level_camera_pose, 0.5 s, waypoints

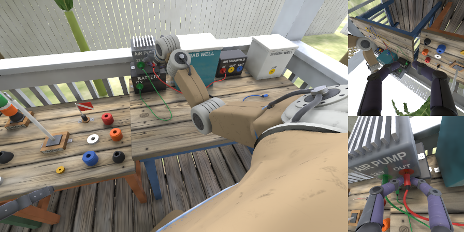R -97 388 675, -32 68 66, 93 36 9, 11, tips 0 -12 145, 0 16 147. L -258 323 85, 37 63 68, -81 57 -8, 27, tips 0 22 146, 0 -21 146. Base. Head -42 48. Camera 1379, 0 74 67, 100 0 0
R476597419468568566593536509011t500500500i500500500 L435581271537563568419557492027t500500500i500500500 B500500500 E500500

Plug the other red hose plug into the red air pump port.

R477597417464552578591537517017t500496500i500502500
